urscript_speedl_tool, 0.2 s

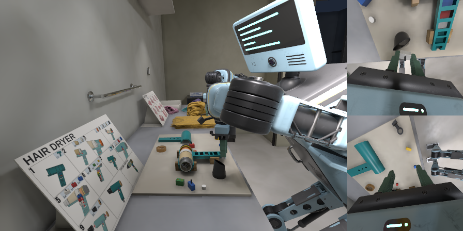R 219 242 994, 0 100 0, 98 0 -20, 58. L 183 313 639, 3 100 -2, 39 0 92, 29. Base. Camera 424, -1 23 97, 100 5 0

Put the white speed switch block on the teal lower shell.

speedl(in_tool([0.000, 0.000, 0.000, 0.00, 0.00, 0.00]), a=5) # right
rq_move(121) # right
speedl(in_tool([0.192, 0.192, -0.004, 0.04, -0.06, -0.74]), a=5) # left
rq_move(198) # left
set_base([0.000, 0.000, 0.00])
